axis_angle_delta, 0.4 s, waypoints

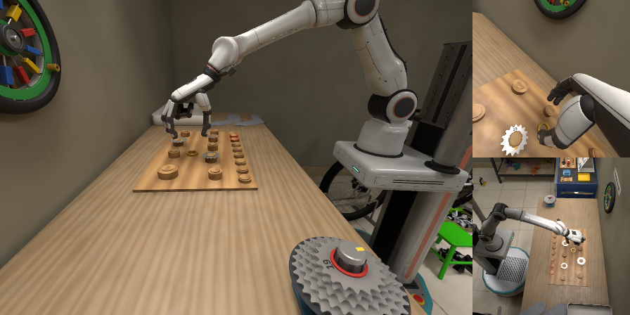R 786 106 108, 1 1 -100, 96 29 2, 78, tips 21 16 176, 34 116 178, 9 116 178, -14 58 93, -31 55 85. Base. Camera 611 808 319, 1 -92 -39, -100 -3 3

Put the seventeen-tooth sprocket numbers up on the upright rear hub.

position: 8.0 -13.0 -3.1; rotation: -0.06 -0.17 -0.98 2.7; gripper: 7.9; thumb: 0.0 0.0 0.0; index: 0.0 0.0 0.0; middle: 0.0 0.0 0.0; ring: 0.0 0.0 -0.1; little: 0.1 0.0 -0.1
